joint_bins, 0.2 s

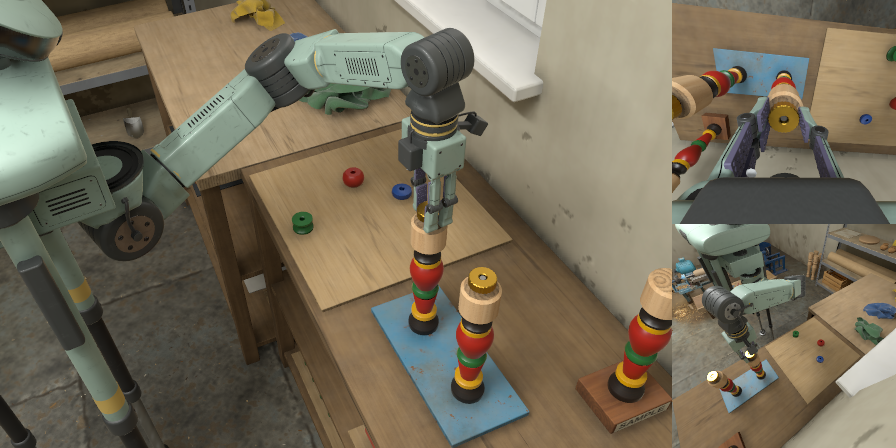R joints -14 112 69 86 68 111 -80, 643 -276 292, 0 0 -100, 0 100 0, 36. Torso joints 596. Base. Camera 217 -881 953, 30 67 -68, 89 -46 -6

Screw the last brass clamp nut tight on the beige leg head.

129 127 127 127 129 129 213 58 128 128 128 128
